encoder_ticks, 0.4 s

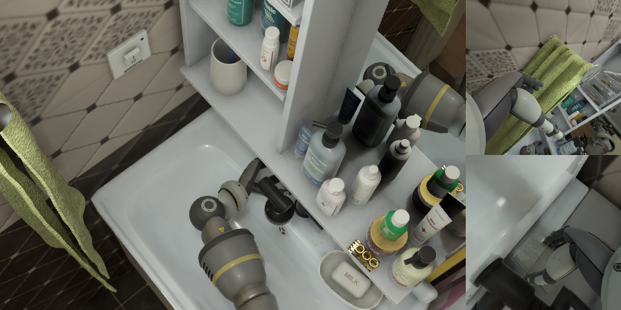R joints 37 51 -35 81 -23 -74 7, 591 -574 890, -16 -97 -19, 98 -14 -12, 57, tips 13 5 105, 17 75 105, 3 74 105, -11 73 102, -23 71 91. L joints 122 7 -32 122 54 -110 146, 380 -80 1507, 29 -94 -14, -95 -30 6, 81, tips 13 10 103, 18 -89 104, 3 -90 105, -11 -90 102, -24 -88 86. Torso joints 233. Camera 136 -340 2186, 38 -10 -92, -21 -98 2
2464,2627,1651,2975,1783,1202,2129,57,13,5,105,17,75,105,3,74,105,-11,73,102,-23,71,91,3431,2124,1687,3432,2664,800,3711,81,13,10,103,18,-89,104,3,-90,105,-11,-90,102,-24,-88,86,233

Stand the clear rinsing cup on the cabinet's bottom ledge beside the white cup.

2474,2621,1629,3014,1790,1172,2114,42,13,19,104,17,69,106,3,71,105,-11,72,102,-23,70,91,3427,2125,1687,3435,2664,801,3712,81,13,10,103,18,-89,104,3,-90,105,-11,-90,102,-24,-88,86,234
